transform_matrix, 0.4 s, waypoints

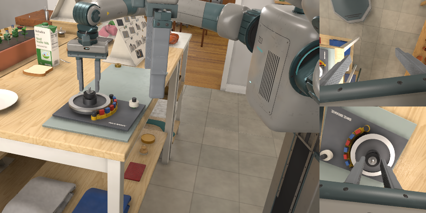R 636 -264 98, 0 0 -100, 100 -10 0, 44. L 459 242 353, 0 0 -100, 0 100 0, 128. Base. Camera 514 784 565, -12 -88 -45, -99 9 7
right matrix: 0.097 0.995 0.001 0.636 0.995 -0.097 -0.003 -0.264 -0.003 0.001 -1.000 0.098; gripper: 0.044
left matrix: -1.000 -0.002 -0.002 0.459 -0.002 1.000 0.001 0.242 0.002 0.001 -1.000 0.353; gripper: 0.128
base: 0.000 0.000 0.000

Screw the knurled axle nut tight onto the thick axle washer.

right matrix: 0.078 0.997 0.000 0.620 0.997 -0.078 -0.003 -0.343 -0.003 0.001 -1.000 0.129
left matrix: -1.000 -0.002 -0.002 0.459 -0.002 1.000 0.000 0.243 0.002 0.000 -1.000 0.353
